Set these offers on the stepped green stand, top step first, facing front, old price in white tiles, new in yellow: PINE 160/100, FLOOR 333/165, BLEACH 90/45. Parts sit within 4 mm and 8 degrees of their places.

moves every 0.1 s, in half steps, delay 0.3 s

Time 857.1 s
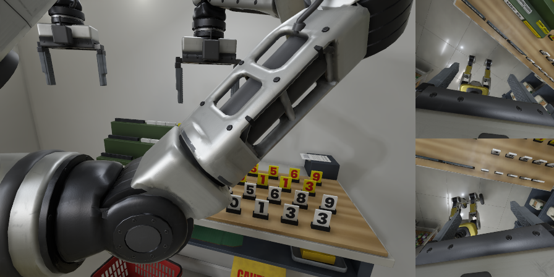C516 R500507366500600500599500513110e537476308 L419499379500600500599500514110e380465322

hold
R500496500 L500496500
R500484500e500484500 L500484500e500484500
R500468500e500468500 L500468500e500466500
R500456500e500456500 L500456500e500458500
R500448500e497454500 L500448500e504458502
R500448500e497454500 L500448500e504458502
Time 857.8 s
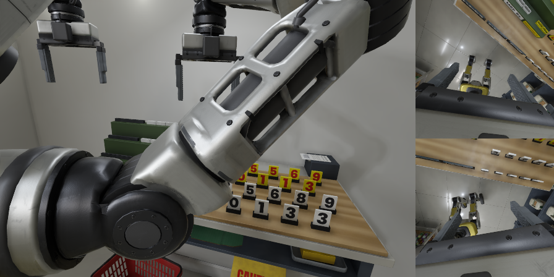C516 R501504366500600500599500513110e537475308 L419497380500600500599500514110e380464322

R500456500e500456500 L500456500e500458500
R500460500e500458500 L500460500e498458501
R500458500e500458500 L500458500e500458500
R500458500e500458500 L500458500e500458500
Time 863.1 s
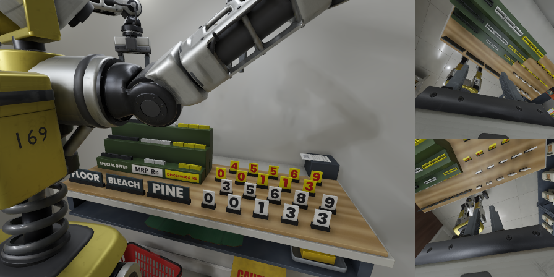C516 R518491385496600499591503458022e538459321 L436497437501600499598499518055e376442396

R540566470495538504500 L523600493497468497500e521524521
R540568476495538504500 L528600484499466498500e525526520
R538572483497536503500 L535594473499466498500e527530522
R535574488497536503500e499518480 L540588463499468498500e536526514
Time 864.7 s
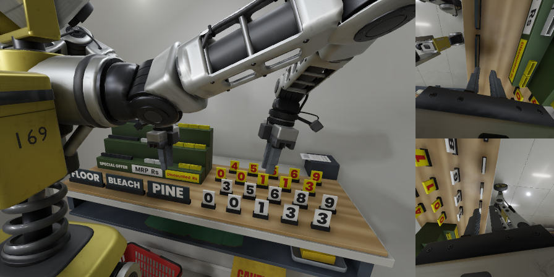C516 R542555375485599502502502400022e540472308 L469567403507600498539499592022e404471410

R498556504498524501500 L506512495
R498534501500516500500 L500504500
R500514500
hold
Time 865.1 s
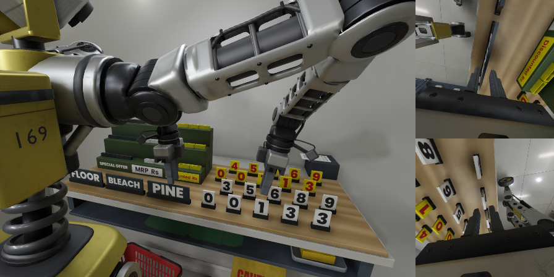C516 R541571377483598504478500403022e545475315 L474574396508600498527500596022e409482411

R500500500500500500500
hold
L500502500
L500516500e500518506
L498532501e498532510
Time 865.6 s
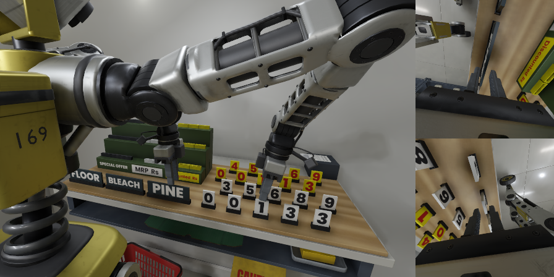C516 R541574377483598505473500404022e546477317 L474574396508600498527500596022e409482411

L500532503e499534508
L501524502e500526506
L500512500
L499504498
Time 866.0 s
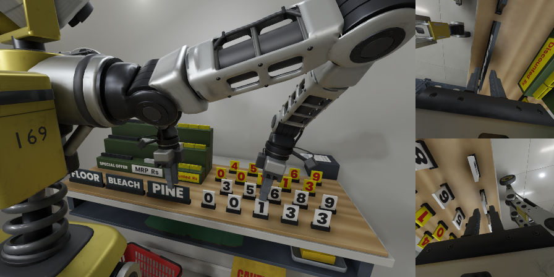C516 R541574377483598505473500404022e546477317 L474579397508600498527500596022e409486412

hold
L500500500500500500478
hold
hold
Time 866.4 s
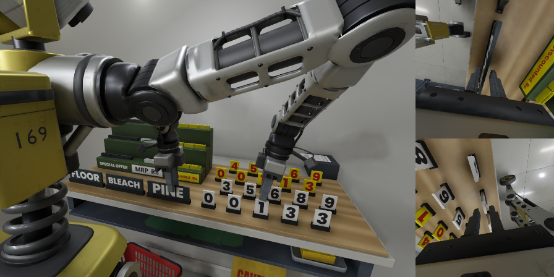C516 R541574377483598505473500404022e546477317 L474581397508600498527500596022e409489413

hold
L500498500
L500486500e494504505
L500468500e484506512
L497442505e469504519
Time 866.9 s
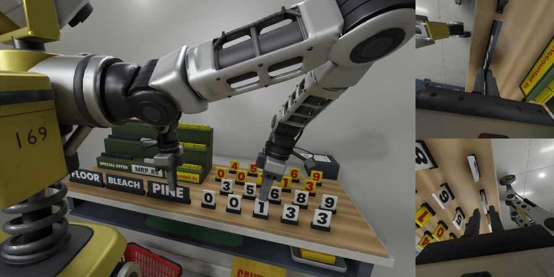C516 R541574377483598505473500404022e546477317 L474581397508600498527500596005e409489413

L493422517e465486517
L483414536
L475416551
L465424564
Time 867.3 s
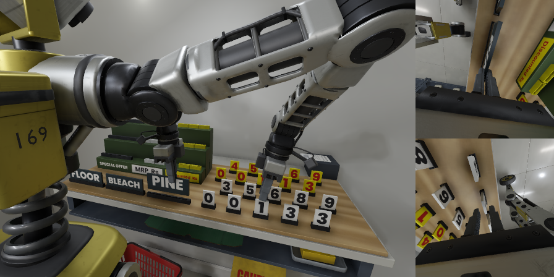C516 R541574377483598505473500404022e546477317 L474572397509600498527500596005e405490415

L461434574
L456444578
L453450580
L450456583
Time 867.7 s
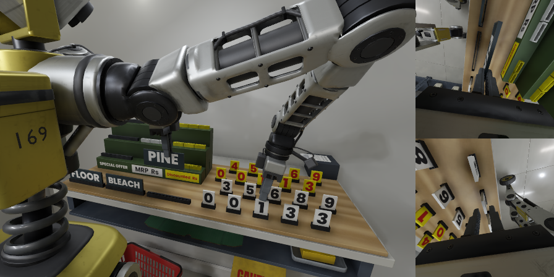C516 R541574377483598505473500404022e546477317 L467554409508600498527500596005e395483419

L448460584
L447464583
L446464584
L444466585
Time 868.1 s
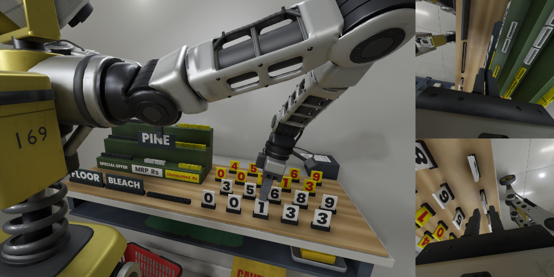C516 R541574377483598505473500404022e546477317 L457544427508600498527500596005e383479421

L443470584
L441472582
L439472582
L436474582
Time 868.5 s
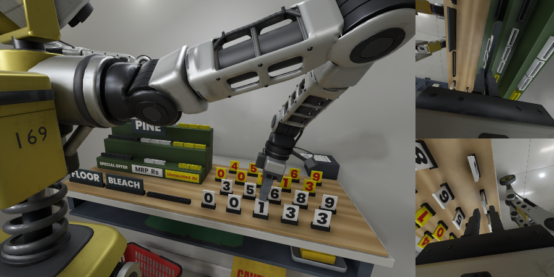C516 R541574377483598505473500404022e546477317 L445536445508600498527500596005e373479422

L434476580
L433478579e497496500
L433480576e504496499
L438484569e510502499
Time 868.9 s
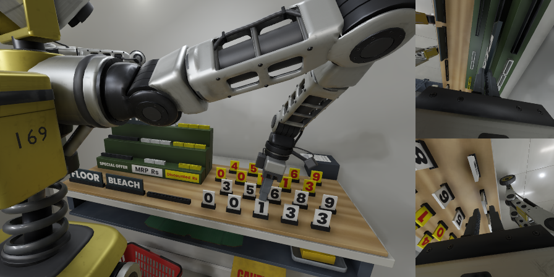C516 R541574377483598505473500404022e546477317 L432530462509600497527500596005e368480423

L445490558e515506503
L460496540
L474502522
R500500500 L488504510
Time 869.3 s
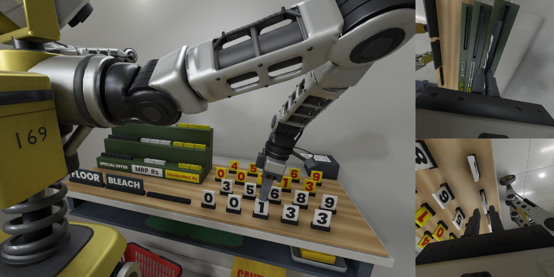C516 R541574377483598505473500404022e546477317 L418527478509600497527500596005e369480423

hold
hold
hold
L500506500
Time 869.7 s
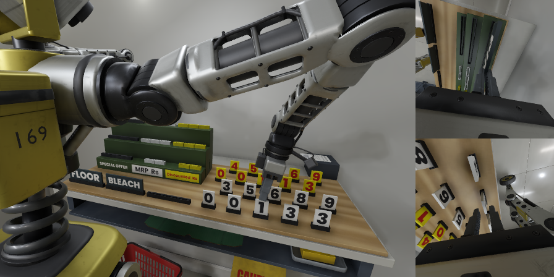C516 R541574377483598505473500404022e546477317 L413527483508600498527500596005e370481423

L500514500
L500522500
L500524500
L500522500
L500520500
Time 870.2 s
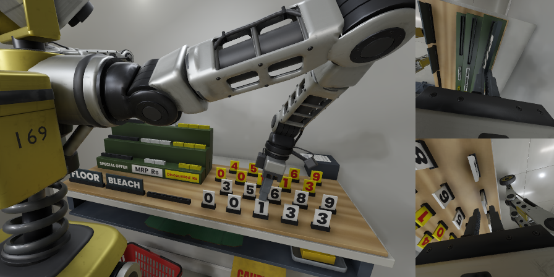C516 R541574377483598505473500404022e546477317 L413528483508600498527500596005e370482423

L500512500
hold
hold
R500518500
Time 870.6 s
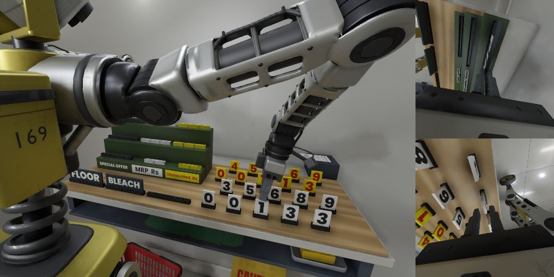C516 R541574377483598505473500404022e546477317 L413533482508600498527500596005e369484424

R500532500
R500534500
R500524500
R500512500
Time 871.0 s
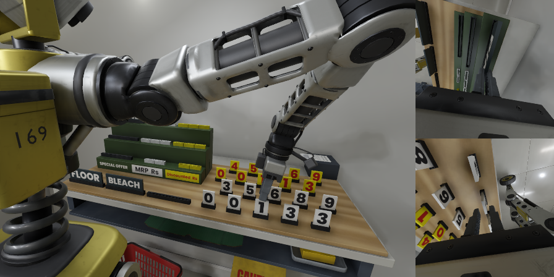C516 R541575377483598505473500404022e547477318 L413533482508600498527500596005e369484424

R500504500
hold
R500500500500500500478 L500502500500500500517
hold
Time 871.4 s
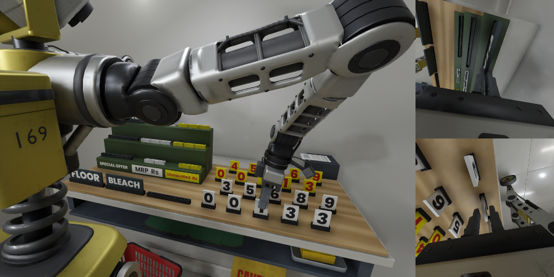C516 R541581377483598505473500404022e548480320 L413533482508600498527500596005e369484424

hold
hold
R500498500 L500496500
R500486500 L500484500
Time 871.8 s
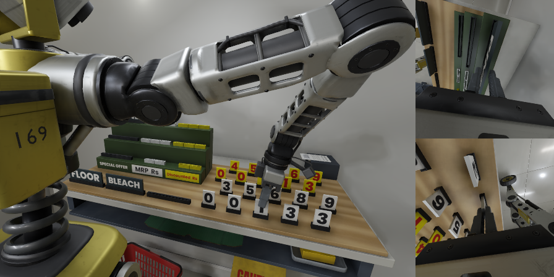C516 R541581377483598505473500404005e548480320 L413533482508600498527500596022e369484424

R498468501 L500472500
R494442505 L497464487
R488420513 L492468472
R471416528 L482492452501500502500
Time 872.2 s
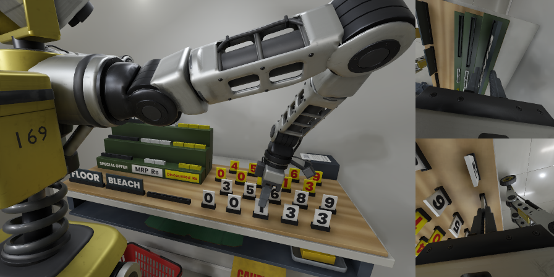C516 R542580377483598505473500404005e548479320 L413532483508600498527500596022e369483424

R457422539 L477522433500500503500
R445432550 L472542421500500503500
R438438556 L472554416500500503500
R433446563 L474560414500500503500e428504478
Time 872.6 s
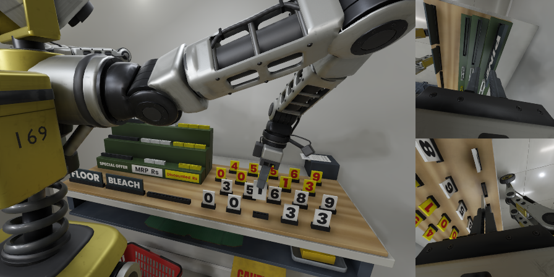C516 R538565381483598505473501404005e545474316 L411527477508600498527500596022e361479422

R431452567 L475564416500500503500
R433460566 L475562422500502503500
R436464560 L477558427500502503500
R437468559e513652616 L478556432500500503500
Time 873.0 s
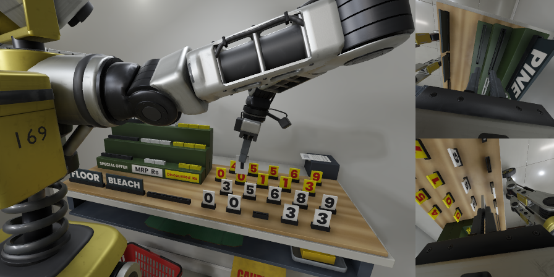C516 R525551392484599505473500404005e548478321 L405538459506600499527499596022e344480418

R434468565e490642635 L477562427498500504500
R428466570e471590644 L476566426
R423470569e462536633 L474568424500500503500
R421472571e458496620 L476568426
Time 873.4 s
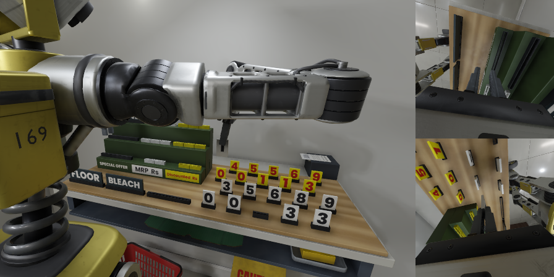C516 R511543405483598505472500404005e554504340 L400550443503600500527499596022e334483414

R422472572e458474605 L478562435500500503500
R422472572e456462590 L483552449
R422474572e451450584 L490538467
R422478572e451444574 L496524483
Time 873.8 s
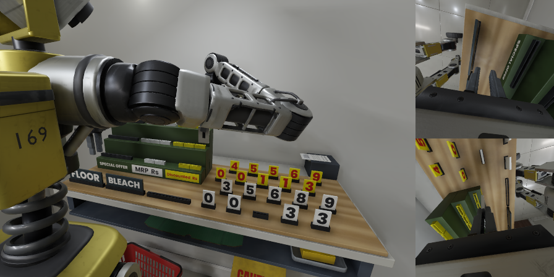C516 R495536421483599504473500404005e547515370 L395565427501600500527500596022e327488412

R422478572e445442568 L496512493
R422478572e436452566 L500502500501500502500e498498501
R424480574e426468564 Le501498502
R422484575
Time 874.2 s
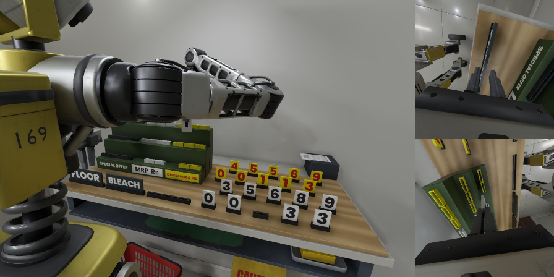C516 R479531436484599504473500404005e536505388 L392574419500600500527500596022e326492411

R419484575
R421488574
R421490574
R424496571
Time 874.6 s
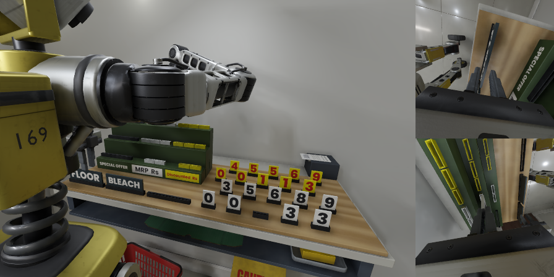C516 R462526452484599504473500404005e520497403 L392574419500600500527500596022e326491412

R430502566
R444510554
R466516534
R484516519
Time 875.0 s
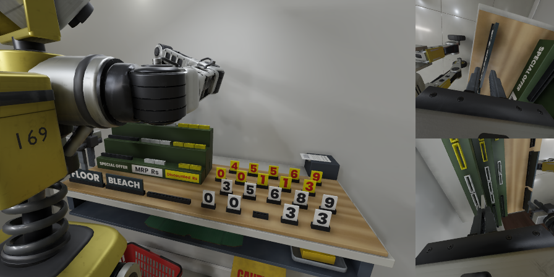C516 R445524467484599504473500404005e497492412 L392574419500600500527500596022e326491412

R495512507
hold
hold
hold
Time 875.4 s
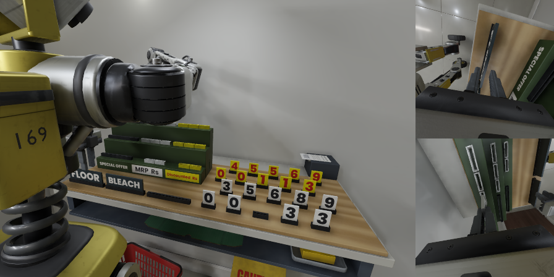C516 R437526475484599505473500404005e483491414 L392574419500600500527500596022e326491412

R501506502
R500514503
R498520501
R499524498
R502522499
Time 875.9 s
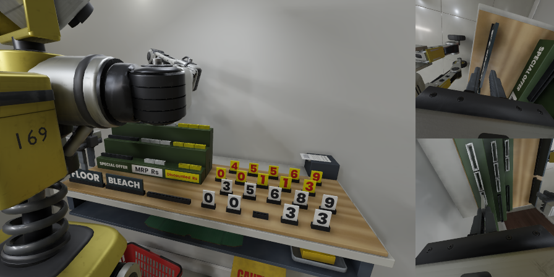C516 R437527476483598505473500404005e483492414 L392574419500600500527500596022e326491412

R501518502
R500512500
hold
R500500500
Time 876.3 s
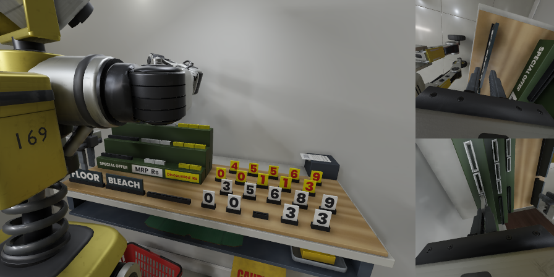C516 R437532476483598505473500404005e484494414 L392574419500600500527500596022e326491412

hold
R498500501500500500517
hold
hold
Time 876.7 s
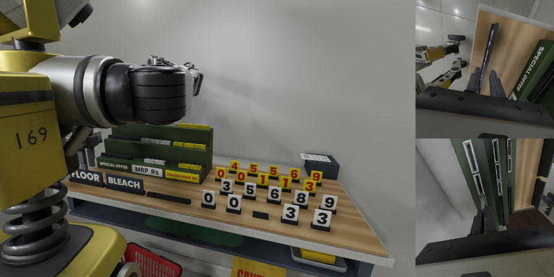C516 R437533476483598505473500404005e485495414 L392574419500600500527500596022e326491412

hold
R502496499
R500486500
R502474499
R509472492e511480498
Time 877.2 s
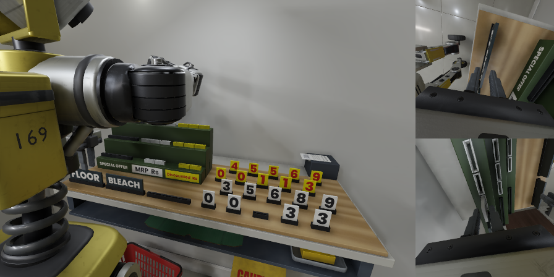C516 R436533476483598505473500404022e484495414 L392574419500600500527500596022e326491412

R525478483499500498500
R552492468
R571508454499500498500
R585518445499500496500
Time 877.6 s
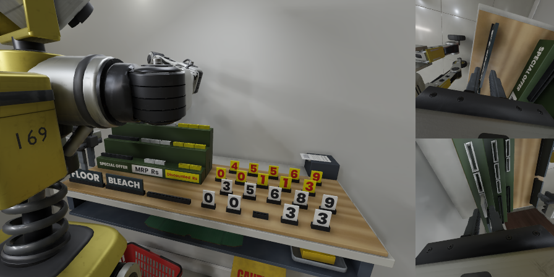C516 R437529475483598505473500404022e485493414 L392574419500600500527500596022e326491412

R587522441
R587524441497500497500e600522456
R588526443497500497500e590520454
R588528443497500497500e585520448
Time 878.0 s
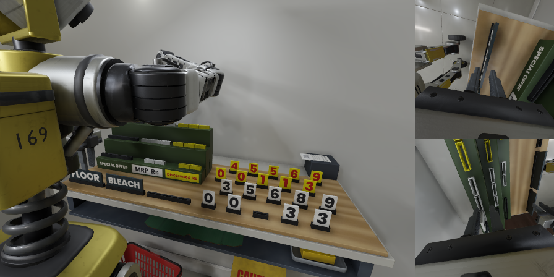C516 R451529466485599505473501404022e503496410 L392574419500600500527500596022e326491412

R588530443497500497500e579516442
R588530443497500497500 L499500498
R587528441497500497500
R585528442499500496500
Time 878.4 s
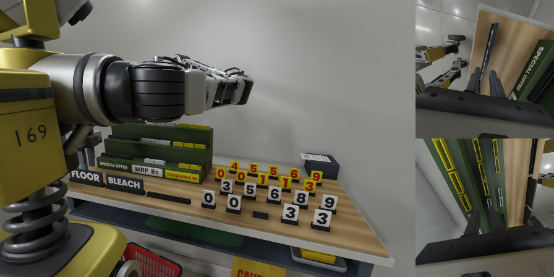C516 R470535454487599504473501404022e523500400 L392574419500600500527500596022e326491412

R586530444499500496500
R586530444496500495500
R586532444496500495500
R585532442
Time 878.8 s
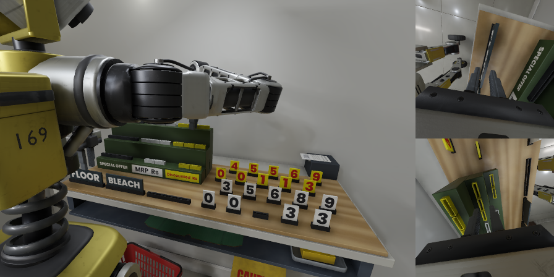C516 R489541441490599504473501404022e539504385 L392574419500600500527500596022e326491411

R585532442499500496500
R584532444
R585534445499500496500
R585534445
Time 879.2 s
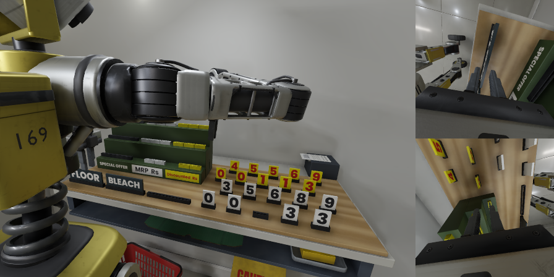C516 R507548429492600502473500404022e549505367 L392574419500600500527500596022e326491411

R585536445497500497500
R584536444497500497500
R584538444499500496500
R585540445499500496500
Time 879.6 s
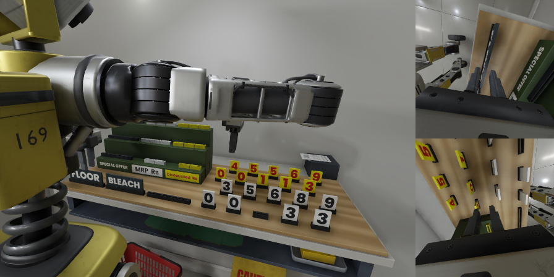C516 R526555417495600502473500404022e554504349 L392574419500600500527500596022e326491411

R582544448499500496500
R570544453
R558542460500500497500
R537534476
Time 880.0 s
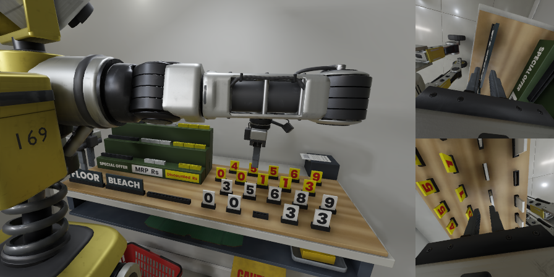C516 R544564405498600501473500404022e554500334 L392574419500600500527500596022e326491411

R519526489499500498500
R507514496
hold
hold
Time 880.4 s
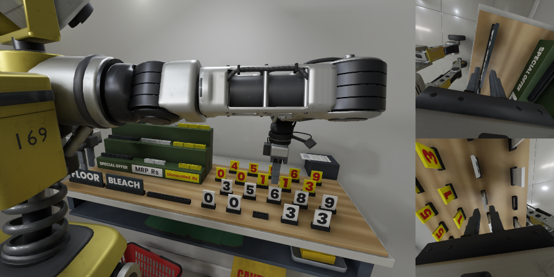C516 R556572397499600501473500404022e553497327 L392574419500600500527500596022e326491411

hold
hold
R498500501
hold
R498500501
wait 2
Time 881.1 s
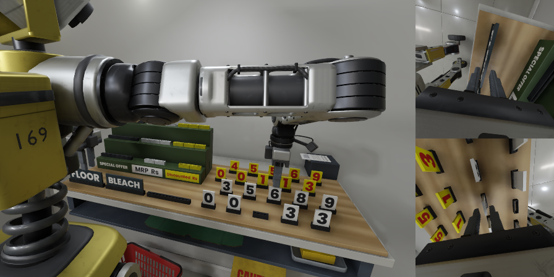C516 R557574396500600500473500404022e553498328 L392574419500600500527500596022e326491411

hold
R500516500
R500530500
R500532500
R502526499
R502514499
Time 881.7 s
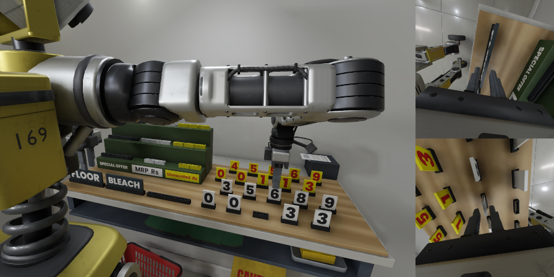C516 R557576396500600500473500404022e553498328 L392574419500600500527500596022e326491411

R500504500
hold
R500500500500500500478
hold
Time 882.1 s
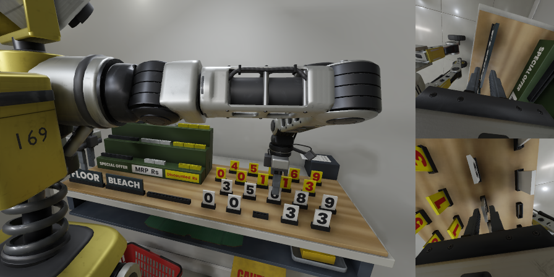C516 R557581396500600500473500404022e553499330 L392574419500600500527500596022e326491411

hold
hold
R498492501
R498478501
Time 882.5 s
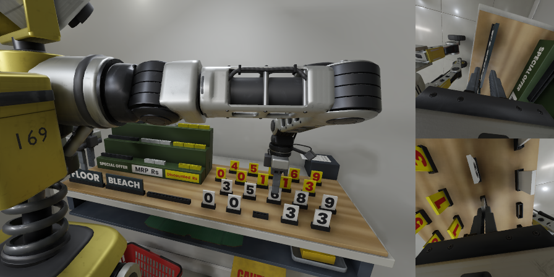C516 R557581396500600500473500404005e553499330 L392574419500600500527500596022e326491411

R497454503
R491426508
R476412518
R457412529
